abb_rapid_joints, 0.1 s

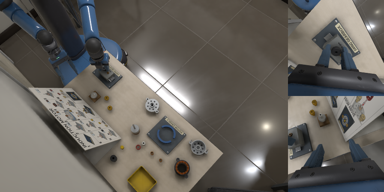R joints -1 -29 118 -14 -49 -159, 396 -249 893, 65 -17 -74, -25 -97 0, 70. L joints -36 29 59 0 -87 -16, 506 -95 864, 0 0 -100, 78 62 0, 31. Torso joints 771. Base. Camera 1221 -384 2146, -31 22 -92, 74 67 -9
T_ROB_R: MoveAbsJ [-1.4,-29.4,118.5,-14.2,-49.1,-158.6], vmax, fine, tool0;
T_ROB_R: g_MoveTo 70.0;
T_ROB_L: MoveAbsJ [-36.1,29.3,58.5,0.0,-87.4,-15.5], vmax, fine, tool0;
T_ROB_L: g_MoveTo 31.5;
Set_torso [771.3];
Set_base [0.0,0.0,0.0];

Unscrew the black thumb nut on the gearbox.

T_ROB_L: MoveAbsJ [-36.1,29.1,58.9,0.0,-87.5,-44.6], vmax, fine, tool0;
Set_base [-0.2,0.1,0.0];
